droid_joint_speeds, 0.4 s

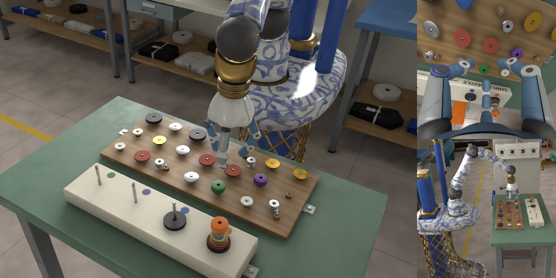R joints -29 25 -18 103 9 52 -68, 499 107 975, 1 -1 -100, 27 96 -1, 48, tips 0 -32 147, 28 16 146, -28 16 147. Torso joints 541. Base. Camera 1065 374 1498, -69 -38 -62, -50 87 2

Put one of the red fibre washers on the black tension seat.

[-0.06, -0.04, 0.02, 0.30, 0.01, -0.26, 0.11, 0.67, 0.000, 0.000, 0.000, 0.000, 0.000, 0.000, 0.000, 0.000, 0.000, 0.000, 0.000, 0.000, 0.000]
